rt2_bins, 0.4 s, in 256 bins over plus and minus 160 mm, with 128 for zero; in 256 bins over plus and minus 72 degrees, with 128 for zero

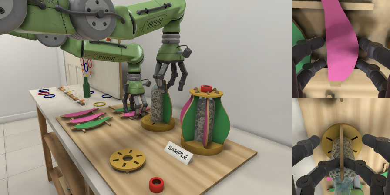R 569 -205 922, 0 0 -100, -97 23 0, 59, tips 18 -37 147, 18 38 147, -18 8 143, -18 -7 143. L 587 -10 775, 0 0 -100, -18 -98 0, 49, tips 19 33 146, 18 -32 146, -18 -32 146, -18 32 146. Base. Camera 35 -583 1066, 71 65 -27, 67 -74 1

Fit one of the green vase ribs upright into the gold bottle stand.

0 128 128 125 128 128 128 136 128 128 128 128 128 128 128 128 128 128 128 128 128 128 128 128 128 128 157 128 128 128 128 128 128 128 128 128 128 128 128 128 128 128
